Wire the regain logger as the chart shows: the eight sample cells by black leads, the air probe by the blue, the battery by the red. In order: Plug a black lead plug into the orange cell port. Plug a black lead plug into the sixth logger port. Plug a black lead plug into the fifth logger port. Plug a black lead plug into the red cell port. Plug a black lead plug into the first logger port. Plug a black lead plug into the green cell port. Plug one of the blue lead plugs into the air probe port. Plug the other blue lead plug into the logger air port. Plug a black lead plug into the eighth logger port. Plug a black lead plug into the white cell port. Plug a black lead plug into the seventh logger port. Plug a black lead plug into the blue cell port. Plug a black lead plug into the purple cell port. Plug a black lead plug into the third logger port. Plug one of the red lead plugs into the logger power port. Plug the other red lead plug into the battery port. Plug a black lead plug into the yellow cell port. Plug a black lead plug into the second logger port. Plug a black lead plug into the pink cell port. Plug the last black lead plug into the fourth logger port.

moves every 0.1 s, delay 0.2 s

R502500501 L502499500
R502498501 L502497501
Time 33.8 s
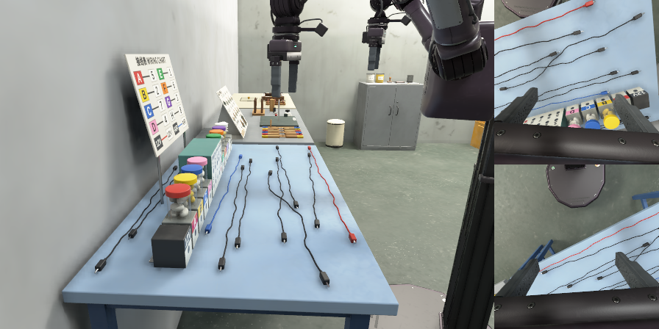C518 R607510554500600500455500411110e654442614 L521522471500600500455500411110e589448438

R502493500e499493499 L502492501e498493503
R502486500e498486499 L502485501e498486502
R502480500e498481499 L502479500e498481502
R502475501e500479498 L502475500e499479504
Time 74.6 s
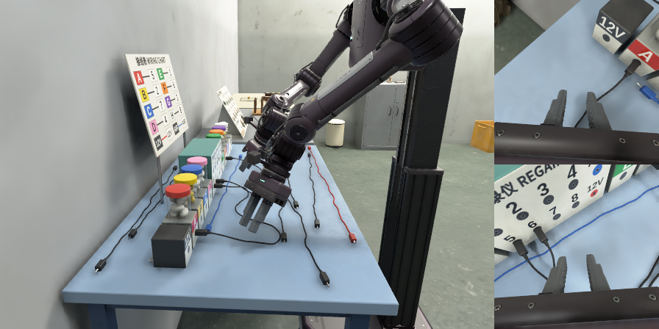C518 R496595536456584532559500580028e560525595 L499595426457584466438500579028e575487407

R517500517500514500500 L525499490500481500500
R518500517500514500500 L525499491500481499500
R518500518500515500500 L524500491500482499500
R517500518500514500500 L524500491499482500500
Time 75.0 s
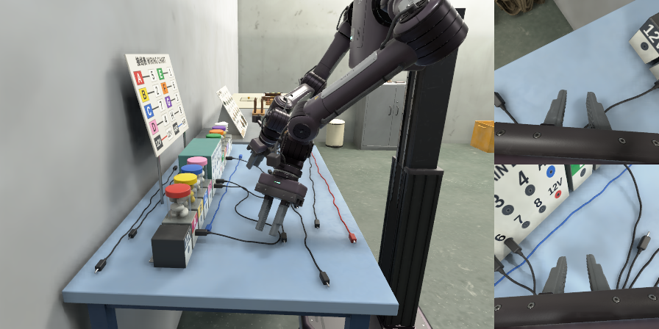C518 R503595544465584541576500565028e566528597 L509595421468584456418499558028e577487407

R517500517500514500500 L525499490499481500500
R517500517500514500500 L526499490500481500500
R517500517501515500500 L525499491500481500500
R518500517501515500500 L525500491500481499500
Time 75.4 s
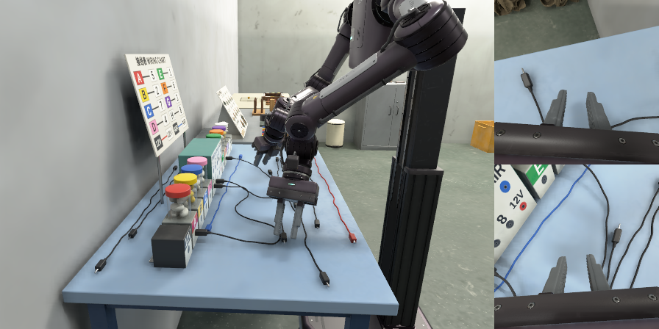C518 R511595551475584548588500547028e572531599 L520595416482584449405499532028e577489407

R518500517500514500500 L525500491500482499500
R517500516500513500500 L524499492500482500500
R515500514500512500500 L522499493500484500500
R512500511500510500500 L518499495499487500500
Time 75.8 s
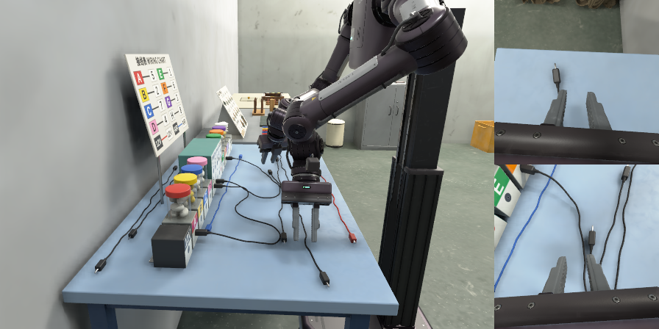C518 R518595558486584553597500526028e578533601 L531595412497584446400500505028e578491408

R509500508500507500500 L512499497499491500500
R505500505500504500500 L507499499500495500500
L503499500
hold
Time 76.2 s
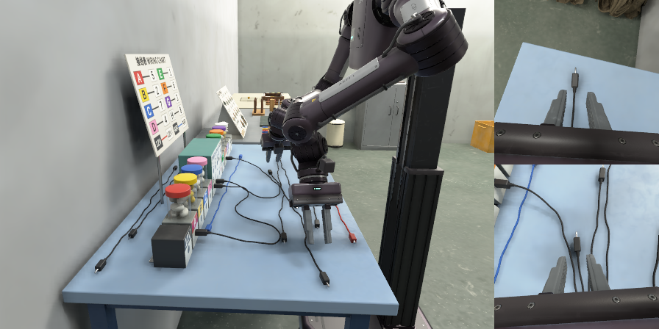C518 R522595561492584554599500515028e581534602 L536595410505584446400499490028e579492408

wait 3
L500499501
Le495499501
L500499501
L500499501
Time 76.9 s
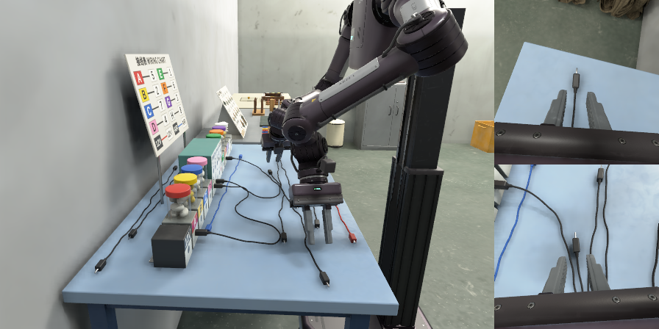C518 R522595561492584554599500515028e581534602 L536595410505584446401500490028e578492408

hold
R501499501500500501491
R500502507 L501501500
R499506514500500500500 L501503498
R498511523 L502506496
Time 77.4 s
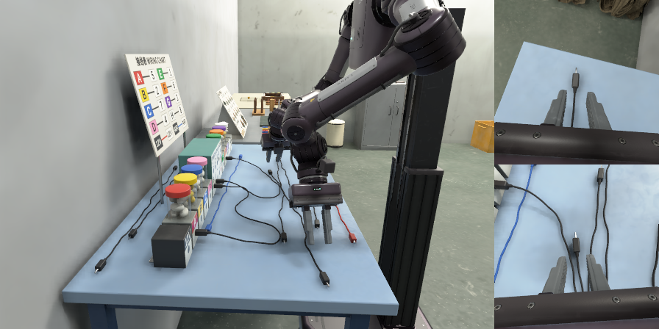C518 R522595562491584554599501515028e581534603 L536596410505584446401500490028e578492408

R496516529 L503510493
R496520528 L503512492
R497521522 L503512492
R498518514 L502512492500500500500
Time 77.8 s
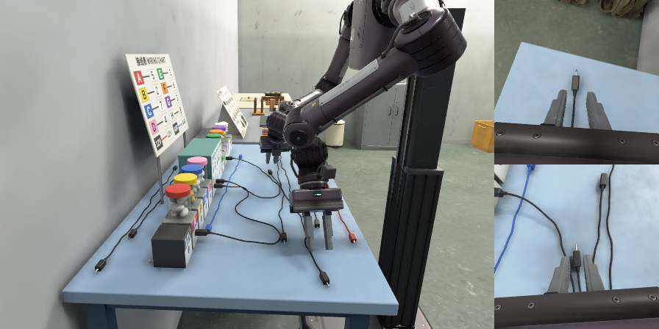C518 R520602572492584554599500515019e583533609 L536600407505584446401500490028e578492408

R500514507 L502512491
R502509498 L502512492
R503503489 L503511493
R503500487 L503510494
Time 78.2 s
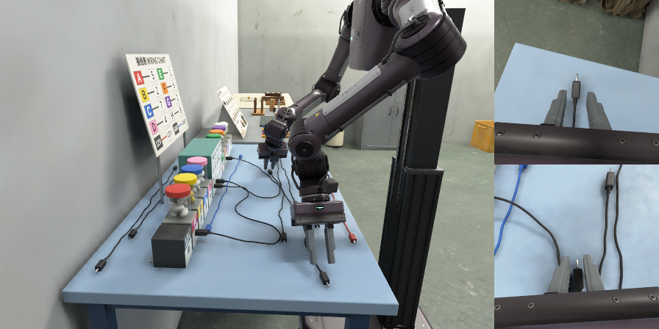C518 R519609577492584554599500515019e582532609 L537605403506584446401500490028e578494409

R503499489 L502508494
R502499495 L501504497
hold
hold
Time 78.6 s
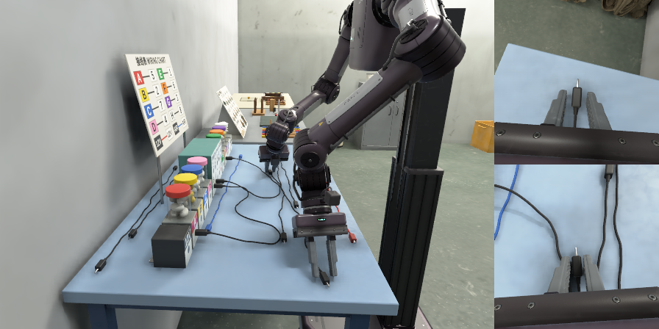C518 R520610572492584554599500515019e581533606 L537610400506584446401500490028e578495409

R501500501500499500481 L501499501500500500472
L501499501
hold
hold
